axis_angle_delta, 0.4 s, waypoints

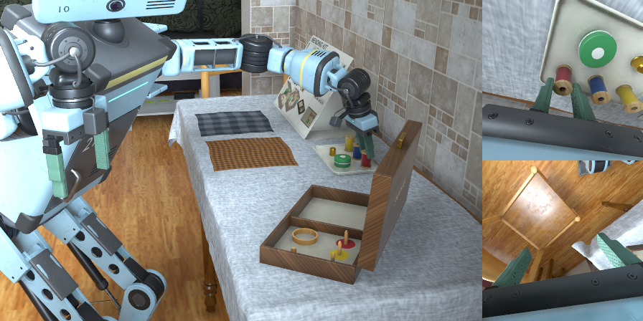R 304 -376 280, 0 0 -100, 0 100 0, 110. L 649 477 53, 21 16 -96, -60 80 0, 30. Base. Camera 846 -1114 658, -32 87 -37, 94 34 -1

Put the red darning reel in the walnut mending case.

right position: 0.0 0.0 0.0
left position: 0.3 -3.6 6.8; rotation: -0.02 -0.04 -1.00 5.5; gripper: 2.0
base: 0.0 0.0 0.0
